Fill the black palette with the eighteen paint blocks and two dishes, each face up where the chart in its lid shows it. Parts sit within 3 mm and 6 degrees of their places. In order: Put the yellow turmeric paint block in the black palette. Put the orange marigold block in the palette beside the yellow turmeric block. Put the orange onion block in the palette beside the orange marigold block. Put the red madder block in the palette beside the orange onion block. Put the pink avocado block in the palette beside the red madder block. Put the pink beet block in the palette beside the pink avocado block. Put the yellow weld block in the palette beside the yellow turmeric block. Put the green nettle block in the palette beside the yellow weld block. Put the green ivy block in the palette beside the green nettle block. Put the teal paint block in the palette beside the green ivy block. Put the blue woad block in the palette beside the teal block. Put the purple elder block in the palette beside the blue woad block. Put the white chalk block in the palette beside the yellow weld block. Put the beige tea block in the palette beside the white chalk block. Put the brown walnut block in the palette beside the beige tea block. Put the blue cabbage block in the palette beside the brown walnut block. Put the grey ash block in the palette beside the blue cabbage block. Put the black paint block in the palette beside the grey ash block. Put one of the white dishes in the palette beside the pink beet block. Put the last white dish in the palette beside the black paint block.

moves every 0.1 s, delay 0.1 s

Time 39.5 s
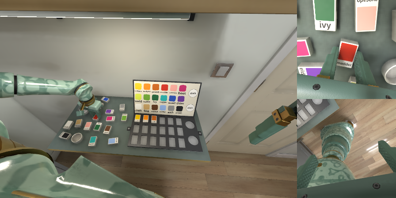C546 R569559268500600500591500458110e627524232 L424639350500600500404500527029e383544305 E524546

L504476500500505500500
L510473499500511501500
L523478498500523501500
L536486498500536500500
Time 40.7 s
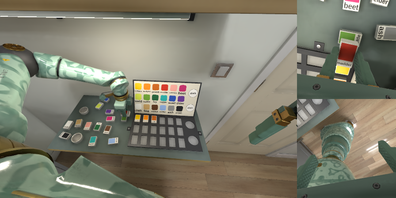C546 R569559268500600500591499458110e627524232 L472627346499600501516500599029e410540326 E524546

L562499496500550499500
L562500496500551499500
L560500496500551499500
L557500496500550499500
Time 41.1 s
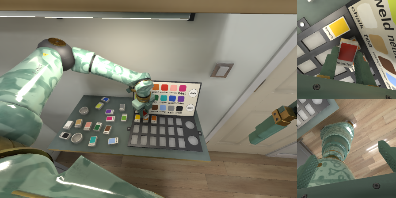C546 R569559268500600500591499458110e626524232 L498627344500600500578500562029e435539334 E524546

L547502497501543499500
L535505498501535499500
L520511499500523499500
L508516499500511500500
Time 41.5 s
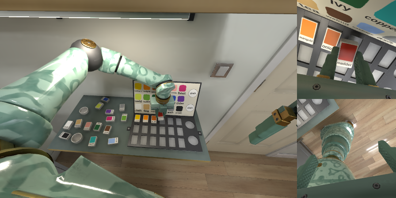C546 R569559268500600500591499458110e626524232 L519628342500600500600500503029e455540334 E524546

L501516499
L500510500
L499505500
hold
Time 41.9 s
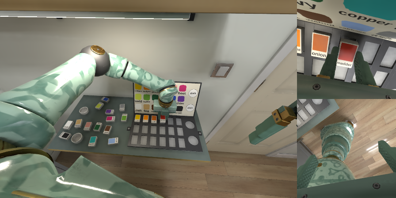C546 R569559268500600500591500458110e626524232 L521634342500600500600500493029e458544333 E524546

hold
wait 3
L499499500
hold
hold
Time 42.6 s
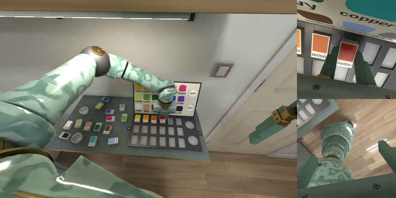C546 R569559268500600500591500458110e626524232 L521634342500600500600500493029e458544333 E524546

hold
L500501499
L500503499
L500505499
L500506499
L500506499
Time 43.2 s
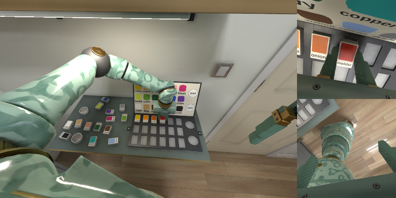C546 R569559268500600500591500458110e626524232 L521635342500600500600500493029e458545333 E524546

L500505500
hold
hold
hold
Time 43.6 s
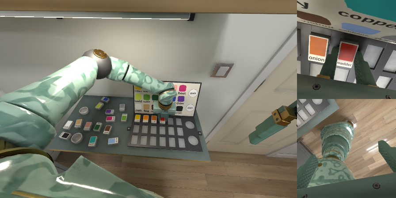C546 R569559268500600500591500458110e627524232 L521637342500600500600500493029e459546333 E524546

hold
L500500499500500500510
L500500499500500500507
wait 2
L499496500
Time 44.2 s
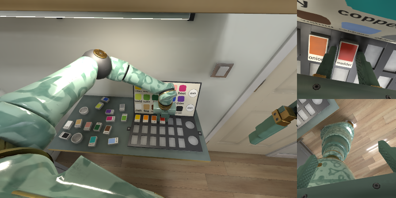C546 R569559268500600500591500458110e626524232 L521637341500600500600500493036e459546333 E524546

L499489500
L496481500
L489475499
L476476498500499500505
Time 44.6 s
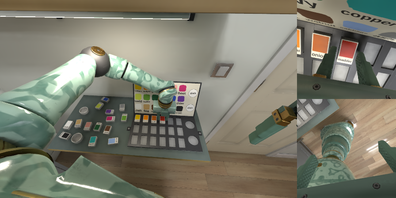C546 R569559268500600500591500458110e626524232 L520633341500600500600500493036e457544333 E524546

L461484496499498500500
L449492495499498500500
L442497494500498500500
L437499494500498500500
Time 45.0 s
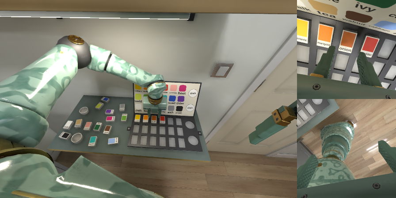C546 R569559268500600500591500458110e627524232 L506626340501600500600499495041e442537334 E524546

L437500493499498500500e439499486
L437500494499498501500e437506480
L436500494500498501500e436511473
L437500494500498501500e438511467
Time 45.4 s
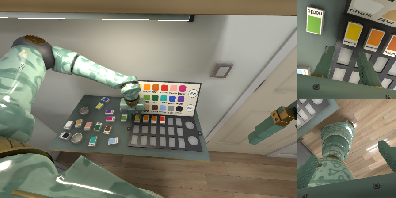C546 R569559268500600500591500458110e627525232 L479627339501600500600499498041e416537329 E524546

L437500494500498501500e442511461
L436500494500498501500e446511455
L436500495500498501500
L437500495500498501500
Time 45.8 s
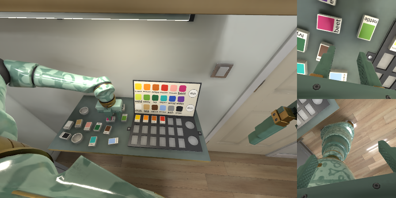C546 R569559268500600500591500458110e627525232 L452627336501600500600499501041e390541313 E524546

L437501495500498501500
L443505495500498501500
L453510496
L465512497500499501500
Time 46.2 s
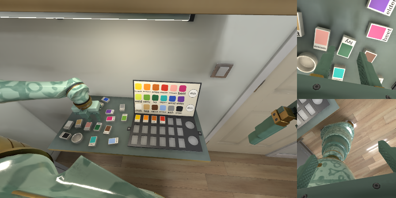C546 R569559268500600500591500458110e627525232 L427628335501600500600499504041e375544292 E524546

L480510498500499501500
L491506500
hold
hold
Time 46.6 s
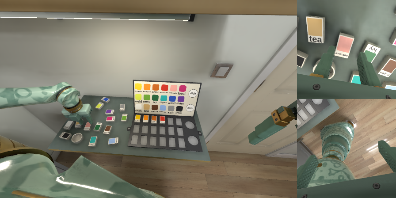C546 R569559268500600500591500458110e627525232 L417632334501600500600499505041e372545286 E524546

hold
L500500499
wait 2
L501500499
hold
L500500500
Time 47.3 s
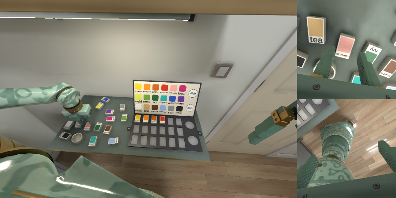C546 R569559268500600500591500458110e627525232 L417632334500600500600500505041e372545286 E524546

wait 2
L499501499500501500500
L498503499500503500500
L497507499500503500500
L497511499500502500500
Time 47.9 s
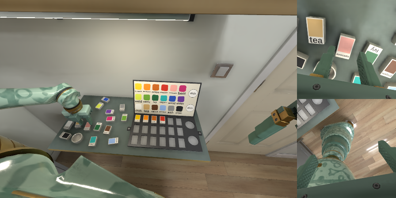C546 R569559268500600500591500458110e627525232 L416633334500600500600500503041e372545286 E524546

L499514499
L500513499500501500500
L500509500
L500505500
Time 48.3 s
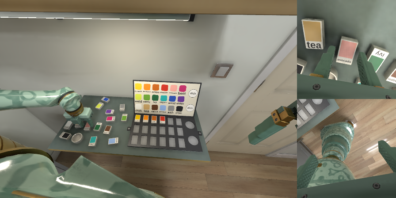C546 R569559268500600500591500458110e627525232 L416638333500600500600500501041e373545289 E524546

hold
hold
L500499500500500500460
hold
